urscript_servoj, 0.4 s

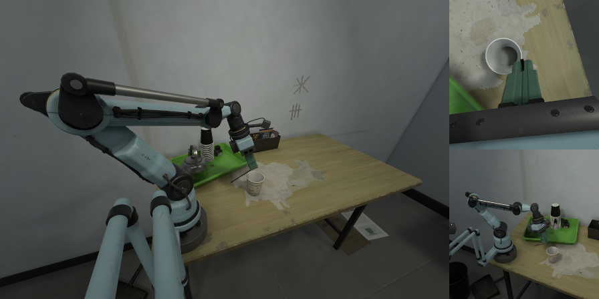R joints -27 -30 105 -19 77 -140, 268 60 916, 34 -18 -92, -22 -97 11, 3. Camera 28 -354 1243, 27 83 -49, 95 -31 0
servoj([-0.4679, -0.5172, 1.8308, -0.3304, 1.3421, -2.4369])
rq_move(246)

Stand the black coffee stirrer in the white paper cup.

servoj([-0.5880, -0.6363, 1.8796, -0.7047, 0.9770, -2.1664])
rq_move(254)
